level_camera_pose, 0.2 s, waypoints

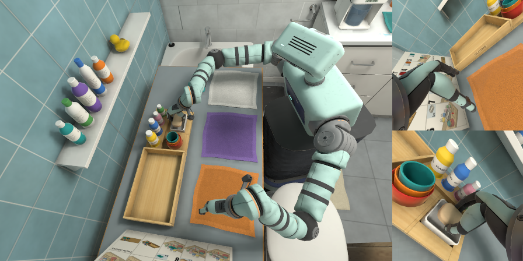R -188 830 539, 0 100 0, -99 0 14, 41, tips 13 11 104, 18 65 105, 3 65 105. L -14 744 113, 0 100 0, 100 0 2, 78, tips 12 7 104, 17 -82 106, 3 -85 105. Base. Camera 1693, -10 86 49, 99 11 0
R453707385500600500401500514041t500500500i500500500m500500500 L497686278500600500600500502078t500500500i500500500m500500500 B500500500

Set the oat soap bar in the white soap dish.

R453708385500600500401500514027t500512498i500494499m500495499 Lt500499500i500496499
